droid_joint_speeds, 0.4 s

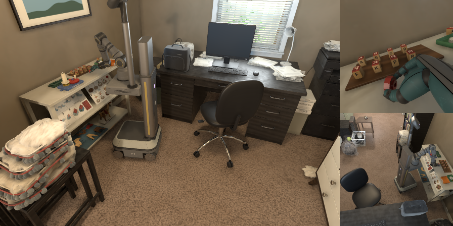R joints 9 40 -30 129 -36 -62 96, 487 -177 836, 69 49 -53, 59 -81 1, 15, tips 12 20 104, 13 58 105, 5 38 52. Torso joints 497. Base. Camera -591 1682 1644, 11 -82 -56, -99 -13 0

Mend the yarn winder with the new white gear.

[-0.06, 0.29, 0.03, 0.01, 0.44, -0.46, -0.45, 1.00, 0.000, 0.000, 0.000, 0.000, 0.000, 0.000, 0.000, 0.000, 0.000, 0.001, 0.000, 0.000, 0.000]
